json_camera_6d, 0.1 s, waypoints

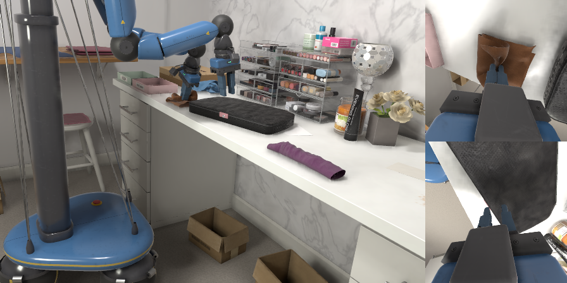R 52 -178 1342, 9 91 41, 84 -29 45, 25. L -118 -191 1597, -25 76 60, 46 64 -62, 5. Base. Camera 1126, 6 -94 -32
{"right": {"position": [0.052, -0.178, 1.342], "rotation": [-0.527, -0.302, 0.794, 0.845, -0.286, 0.452], "gripper": 0.025}, "left": {"position": [-0.118, -0.191, 1.597], "rotation": [0.853, -0.126, 0.507, 0.460, 0.639, -0.616], "gripper": 0.005}, "base": [0.000, 0.000, 0.000]}

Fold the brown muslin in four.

{"right": {"position": [0.052, -0.178, 1.343], "rotation": [-0.527, -0.302, 0.794, 0.845, -0.286, 0.452], "gripper": 0.025}, "left": {"position": [-0.118, -0.191, 1.596], "rotation": [0.853, -0.126, 0.507, 0.466, 0.619, -0.632], "gripper": 0.022}, "base": [0.000, 0.000, 0.000]}
